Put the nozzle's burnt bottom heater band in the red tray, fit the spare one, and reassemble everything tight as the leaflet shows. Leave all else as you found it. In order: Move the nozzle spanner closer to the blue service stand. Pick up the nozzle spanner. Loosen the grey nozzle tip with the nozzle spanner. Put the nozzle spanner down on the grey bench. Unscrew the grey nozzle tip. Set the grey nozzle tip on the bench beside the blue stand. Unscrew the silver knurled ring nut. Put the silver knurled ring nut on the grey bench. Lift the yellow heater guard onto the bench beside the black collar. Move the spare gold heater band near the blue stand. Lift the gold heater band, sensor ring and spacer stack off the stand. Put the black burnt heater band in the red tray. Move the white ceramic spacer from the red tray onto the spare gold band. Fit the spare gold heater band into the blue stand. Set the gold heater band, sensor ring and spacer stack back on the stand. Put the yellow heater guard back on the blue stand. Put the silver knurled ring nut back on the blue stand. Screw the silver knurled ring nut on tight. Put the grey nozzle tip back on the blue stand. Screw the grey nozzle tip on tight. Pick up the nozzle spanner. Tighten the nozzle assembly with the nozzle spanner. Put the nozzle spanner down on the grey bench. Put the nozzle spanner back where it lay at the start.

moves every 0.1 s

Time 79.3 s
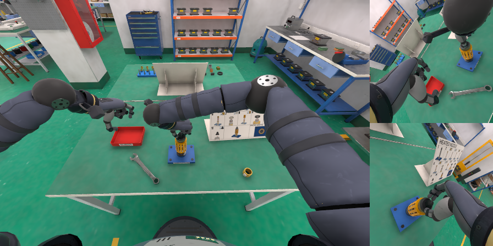C548 R492622341500600500581500558030t515525624i523569625m506569626r490540566l478539559e546550317 L437595334500600500450500413038t515490614i515417615m507456574r490460566l479461560e365570264 E500548

Rt500503500i500497500m500495499
Rt500504500i500496500m500494499
Ri500496500
Rt500503500i500496500m500496500
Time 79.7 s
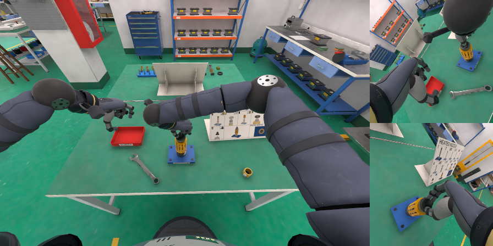C548 R492622341500600500581500558021t515528624i523565625m506564625r490540566l478539559e546550317 L437595334500600500450500413038t515490614i515417615m507456574r490460566l479461560e365570265 E500548

Rt500503500i500496500m500496500
Rt500503500i500496500m500496500
Rt500503500i500496500m500496500
Rt500498500i500496500m500501500
Rt500504499i500499499m500498499
Rt501512496i499496498m500495497r500500497l501501498
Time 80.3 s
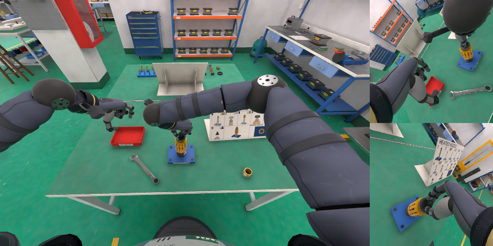C548 R492622342500600500581500558017t515529624i524561625m506561625r490540566l478539559e546550317 L437595334500600500450500413038t515490614i515417615m507456574r490460566l479461560e365570264 E500548

R499500499500496500500t501515496i499495498m499493497l501501497
R500500500500478500500t501511497i499496499m499495498r500500497e512489500
R500499500500458500500t501511497i499494498m500494498r500500497l501501498
R501499500500448500500t500511497r500500497l501501498
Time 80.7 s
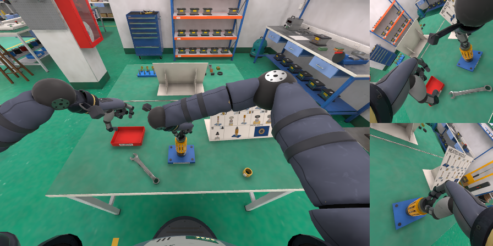C548 R492622342500600500560500580013t517532624i523560625m506560625r490540562l479540556e552546317 L437595334500600500450500413038t515490614i515417615m507456574r490460566l479461560e365570265 E500548

R501500500500447500500t499513496m500493497r500500497l500500498e541484496
R501500500500446500500t498515495i499494498m500493497r500500497l500500498
R501499500500446500500t498517494m499492497l500500498e546488491
R501499500500446501500t497516494r500501497l500501498
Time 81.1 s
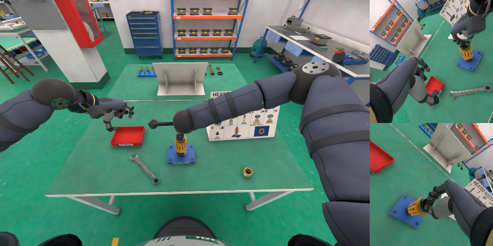C548 R491622341501600500485500599012t518533624i523559624m506559625r490540559l479540553e569540314 L437595334500600500450500413038t515490614i515417615m507456574r490460566l479461560e365570265 E500548

R501500500500448501500l500501498e535489489
R501500500500455501500i499493498m500492496
R501500500500463501500t496515495r500501499l500501499
R501500500499468500500
